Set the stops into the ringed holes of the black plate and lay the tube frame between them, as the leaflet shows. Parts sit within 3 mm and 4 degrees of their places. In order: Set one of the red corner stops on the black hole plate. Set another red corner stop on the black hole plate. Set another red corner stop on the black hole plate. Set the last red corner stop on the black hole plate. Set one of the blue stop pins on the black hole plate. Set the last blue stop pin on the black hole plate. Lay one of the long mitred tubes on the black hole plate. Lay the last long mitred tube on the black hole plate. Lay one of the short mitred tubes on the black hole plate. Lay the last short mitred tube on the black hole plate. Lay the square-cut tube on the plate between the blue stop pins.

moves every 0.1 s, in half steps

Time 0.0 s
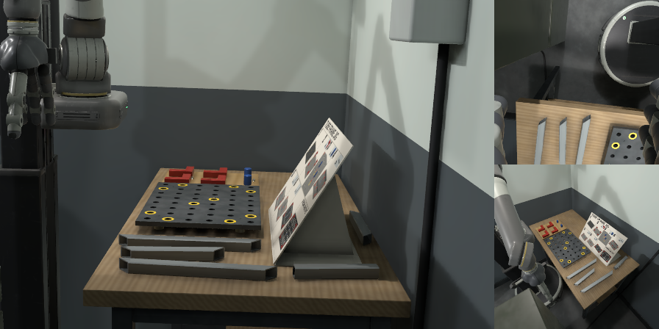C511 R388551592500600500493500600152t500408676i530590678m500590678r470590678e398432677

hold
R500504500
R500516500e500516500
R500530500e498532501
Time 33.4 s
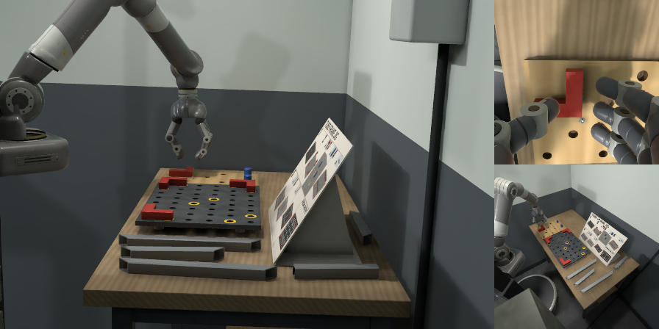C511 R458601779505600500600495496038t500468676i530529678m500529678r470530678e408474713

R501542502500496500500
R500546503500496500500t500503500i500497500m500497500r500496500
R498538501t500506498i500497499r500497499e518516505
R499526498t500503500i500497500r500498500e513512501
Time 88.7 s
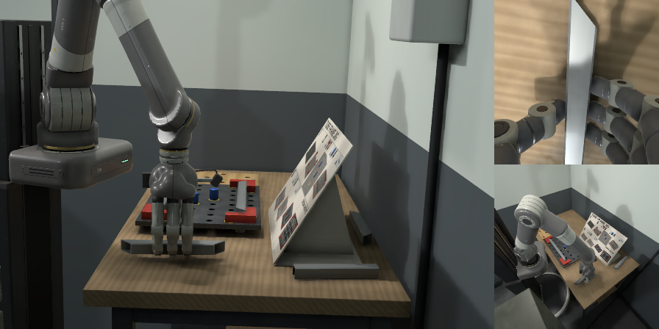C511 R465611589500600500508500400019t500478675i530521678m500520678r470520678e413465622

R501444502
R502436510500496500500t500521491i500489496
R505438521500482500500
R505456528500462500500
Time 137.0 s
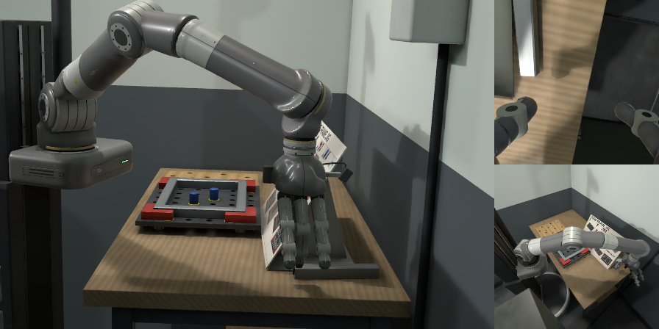C511 R529599549499600501511501401090t500442676i530625657m500555678r470625657e448504597

R600518525
R588516531
R564512528
R541510520
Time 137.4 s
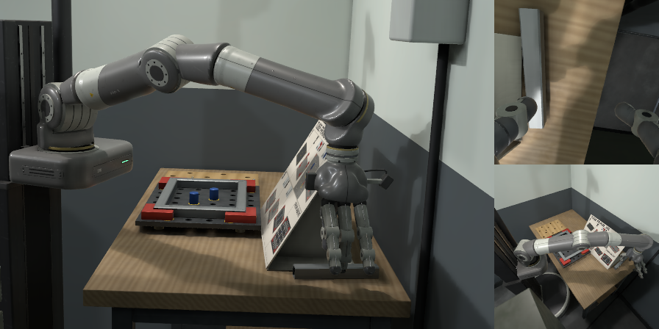C511 R548603555499600500511500401090t500442676i530625657m500555678r470625657e463520603

R520504511
R507500503
hold
hold
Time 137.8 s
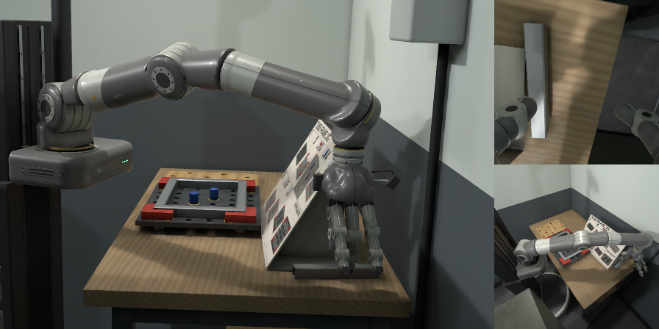C511 R551603556500600500511500401090t500442676i530625657m500555678r470625657e465523604

R502508510502500499500
R505516521503500500500
R507522527503500500500
R506528530506500501500
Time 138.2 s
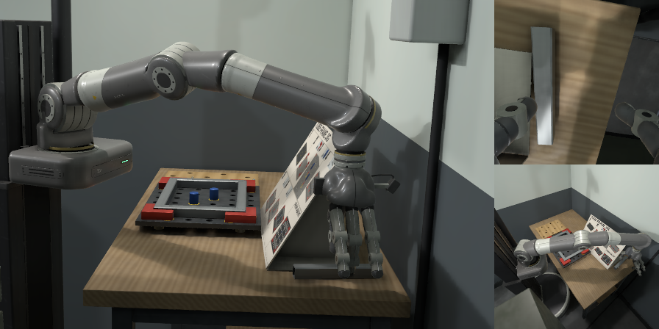C511 R552607560500600502511502401090t500442676i530625657m500555678r470625657e465523604

R503534522
R504538512e500514493
R502532506
R498522501
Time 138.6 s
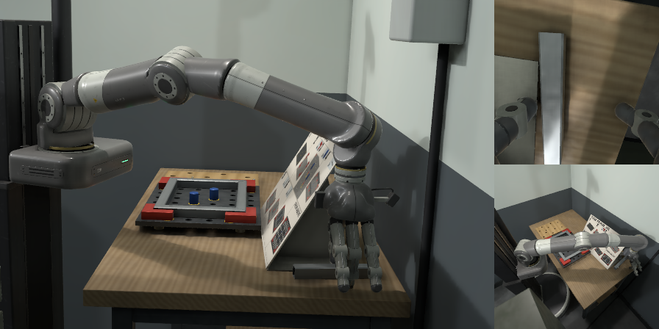C511 R552614563499600503511504401090t500442676i530625657m500555678r470625657e466525604

R500512497
R501504494
R499500488
R495498482
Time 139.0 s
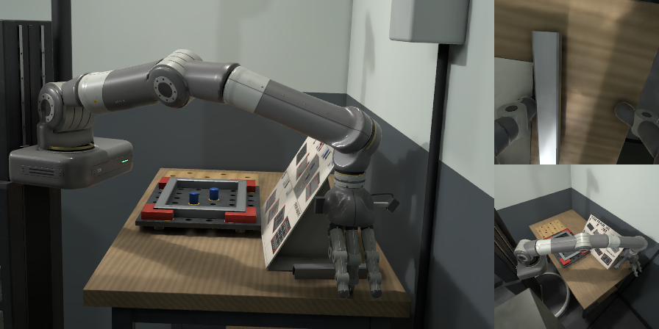C511 R552616562499600504511504401090t500442676i530625657m500555678r470625657e466527603

R493498476
R493500473499500498500
R493500473497500500500
R492498471496500501500t500501501
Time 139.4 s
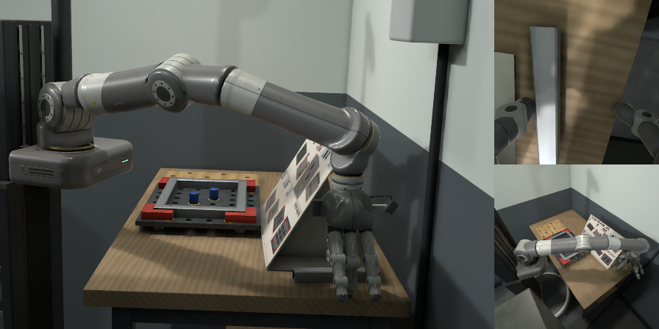C511 R551616556500600503511503401090t500442676i530625657m500555678r470625657e466529602

R493498473
R492498471497500500500
R490500472497500500500
R490500472t500501500
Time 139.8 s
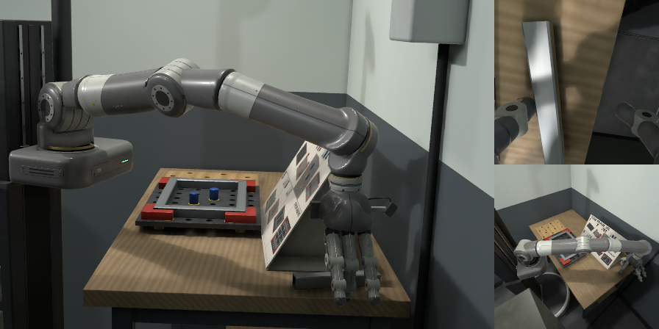C511 R549615550500600500511500401090t500442676i530625657m500555678r470625657e465532601

R493502476
R495502482
R496500498
R496498512t500500499m500496500
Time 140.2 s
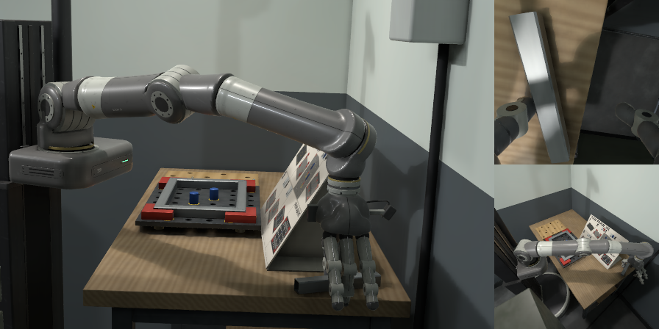C511 R548616547500600500511500401090t500442676i530625657m500555678r470625657e465534600

R497498520t500499500m500488500
R493498522m500488500
R493498522t500499500m500488500
R495498521m500488500
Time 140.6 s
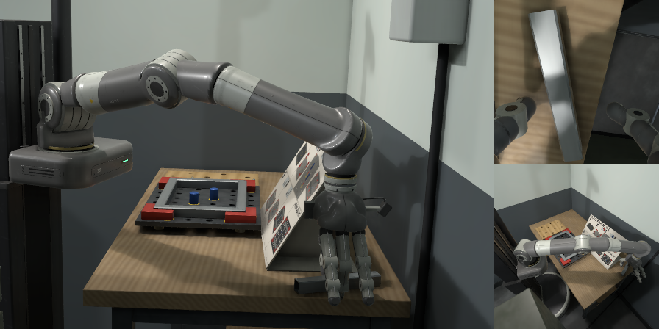C511 R546615551500600500511500401079t500441676i530625657m500543678r470625657e463526600

R495500518t500504500m500495499r500499501
R495500513t500516499i500495504m500483496r500494505
R497498507t500507500i500500499m500496500r500500501
Rt500512500i500501499r500501499
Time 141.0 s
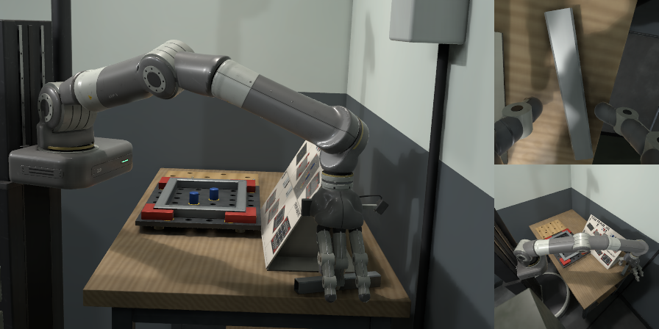C511 R546615554500600500511500401056t500451676i530622659m500530676r470622659e461522600

Rt500512500
Rt500512500
Rt500506499i500499501m500491498r500500501
Rt500502500i500500501m500498500r500501499
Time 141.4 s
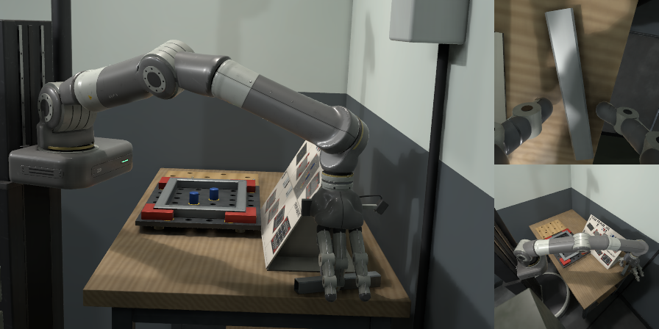C511 R546615554500600500511500401047t500461676i530625657m500531678r470625657e461522600

R504500502500494500500t500505500
R508500504500486500500m500500501
R512500504500482500500t500505500
R514498502500480500500t500505500m500498500
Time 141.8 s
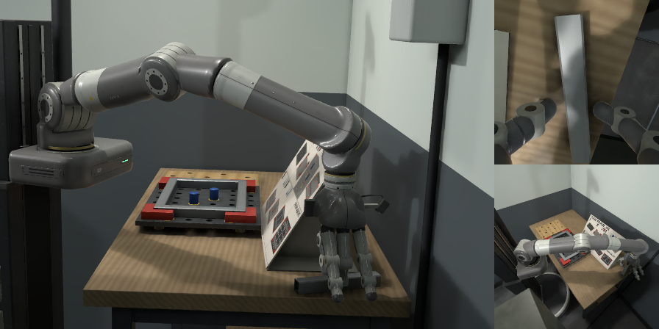C511 R547615555500600500519500402040t500465676i530624658m500529678r470621660e462524600

R512498504500480500500t500505500i500501499
R509498506500484500500t500505499i500499500m500491498r500503498
Rt500502500i500501499m500499500r500504496
Rt500505499i500501499m500494499r500503497
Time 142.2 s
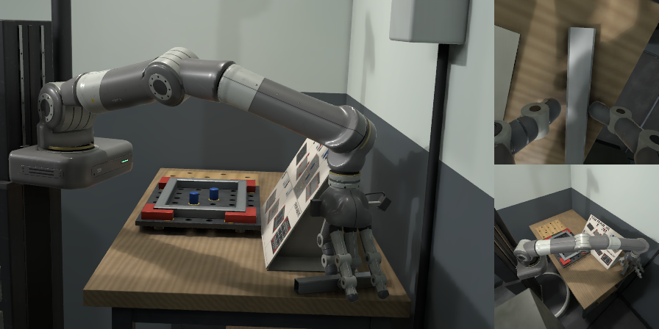C511 R549615556500600500530500405031t500470675i530620661m500524677r470622659e464526601

Rt500502500i500504496m500502501r500502498
Ri500503497m500497500
Rt500501501i500504496m500499501r500501499
R500502500t500503501m500496501
Rt500504500m500496500
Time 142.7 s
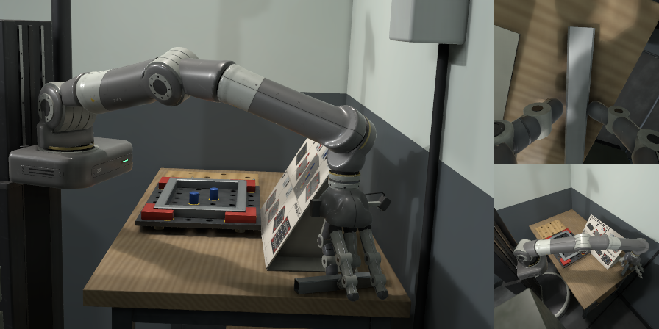C511 R549615556500600500530500405027t500473676i530620661m500523678r470624657e464526601

R500502500t500505500m500499500
R500502500t500502500m500499500
Rt500508497i500503497m500486495r500497503
Rt500517493i500499500m500471487r500493506
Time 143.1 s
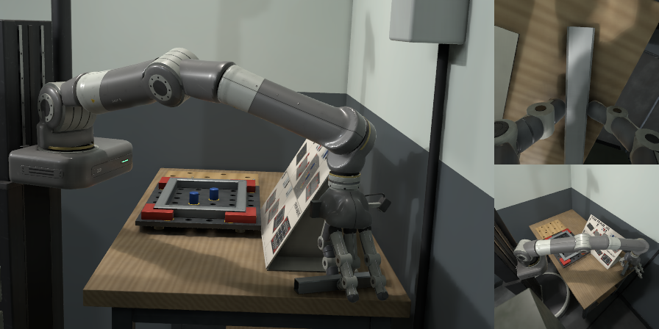C511 R549616556500600500530500405022t500476676i530620661m500521678r470624657e464526601

Rt500523490i500496504m500463481r500493506
Rt500522491i500494505m500466483r500492506
Ri500495504m500467484r500492506
R500482500t500521491i500494504m500468484r500492506
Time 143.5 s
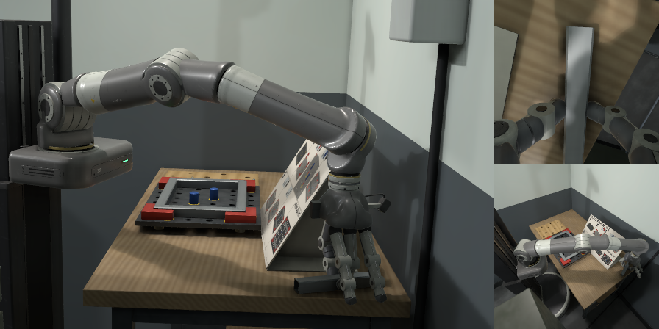C511 R549616556500600500530500405018t500477675i530613666m500519677r470615665e464526601

R500464500t500520492m500468485r500492505
R500450500m500469485r500492505
R498446501i500501499r500492505
R490434497r500492505e484468499
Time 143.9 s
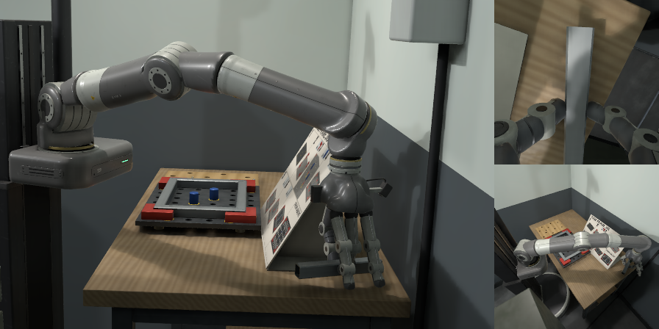C511 R549606555500600500530500405019t500477675i530604673m500519677r470605671e463522602

R475426493t500519492r500492504
R446436482
R419456479
R400476483m500470486r500497501
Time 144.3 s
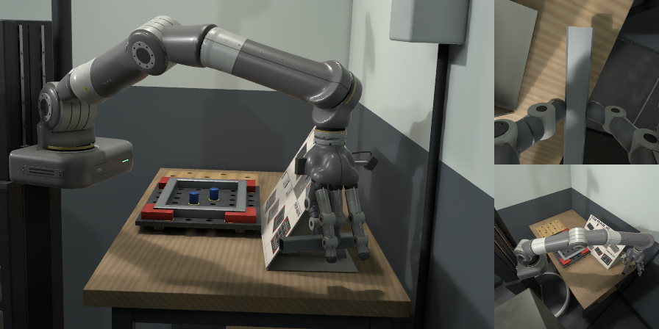C511 R538594552500600500530500405019t500477675i530603674m500519677r470597675e453507600

R392490493
R392498513
R395498528e415424511
R401496547e422428521
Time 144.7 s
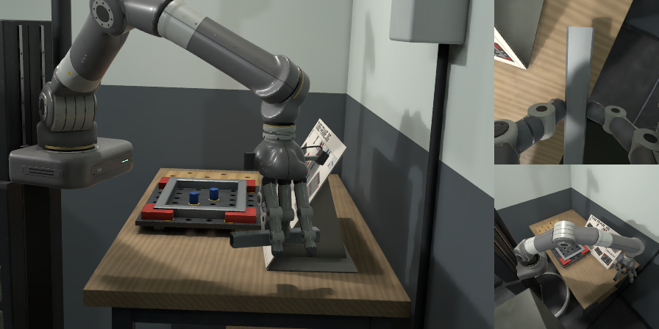C511 R515593554501600500530500405019t500477675i530602674m500519677r470595676e434489600

R410498563e432432536
R423498578e445436546
R433498589501502502500e454442552
R442498595501506502500e461448556
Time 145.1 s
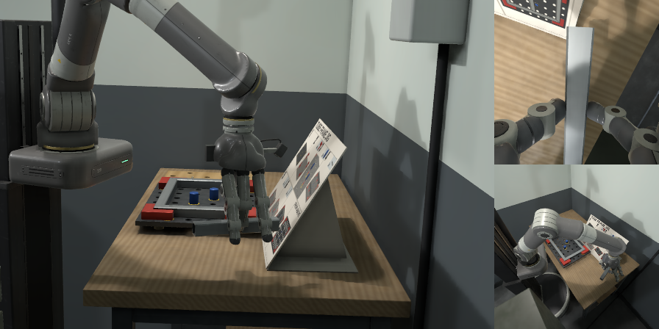C511 R497593570501600499529499404019t500477675i530602674m500519677r470595676e420474609

R451498598501508502500
R458498600501508502500
R464498606501508502500
R468498608501510502500
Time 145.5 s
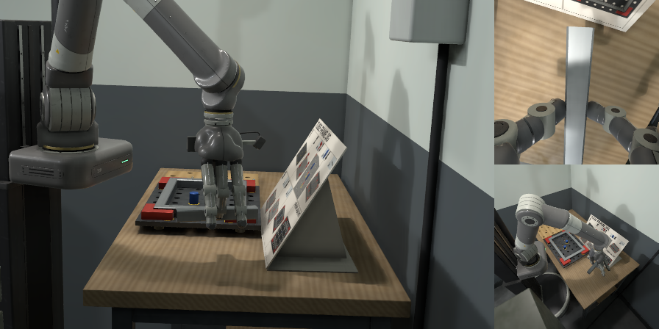C511 R487593593501600499523499403019t500477675i530602674m500519677r470595676e414464624

R473498607501510502500
R478498608500510500500
R481498609500510500500
R481500609501508502500
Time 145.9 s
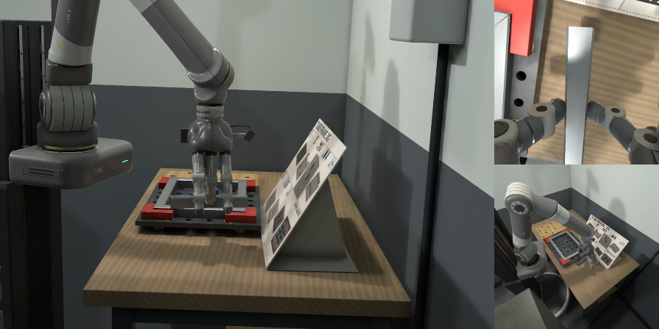C511 R482593617501600498515498401019t500477675i530602674m500519677r470595676e410458639

R484500609501508502500
R485498608502510499500
R487498610502510499500
R489498610501508502500
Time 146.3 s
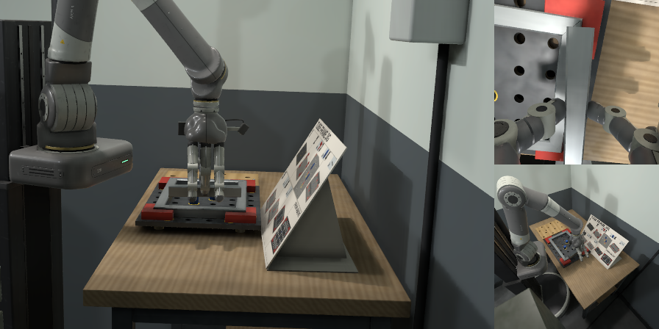C511 R478593641501600498508498400019t500477675i530602674m500519677r470595676e407456652

R492498611501508502500
R494500609502510499500
R493500608502508499500
R494506602501506502500
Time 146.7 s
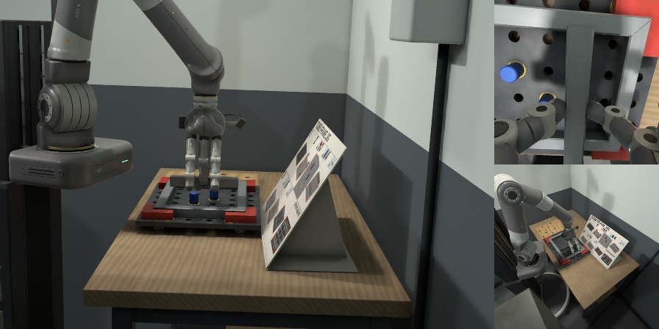C511 R476593665500600497501497400019t500477675i530602674m500519678r470595676e406455658

R497514593501504502500e531506485
R498522563e537508476
R499526530
R500518510
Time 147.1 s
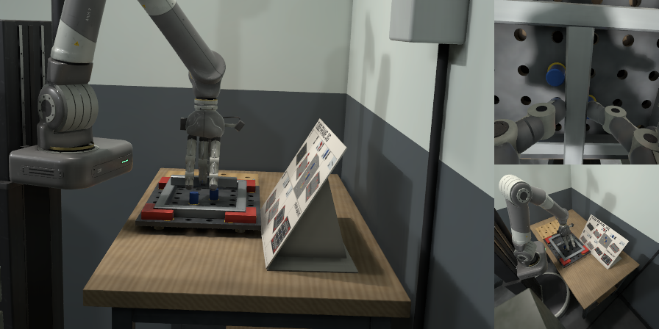C511 R475597680499600497499497400019t500477675i530602674m500519677r470595676e413457654

hold
R499498498502500499500
R499498498
hold
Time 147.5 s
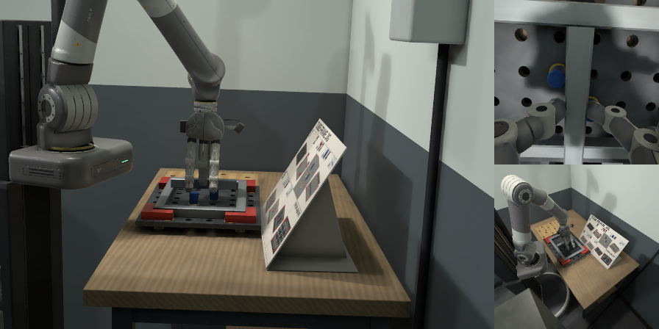C511 R475598680500600498499498400019t500477675i530602674m500519678r470595676e414457654

hold
R502502499
R502506499
R503510500
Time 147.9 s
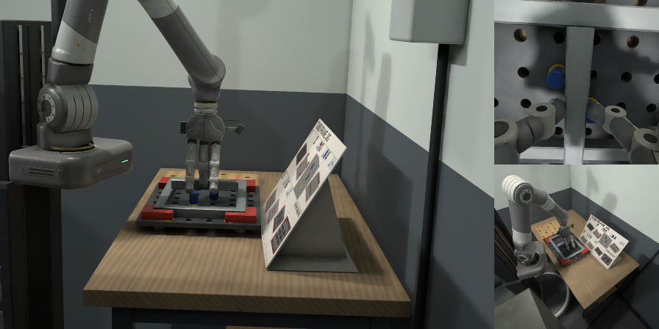C511 R476599680500600498499498400019t500477675i530602674m500519678r470595676e415457653

R501512502
R500514500
R497516500502502499500
R500518500
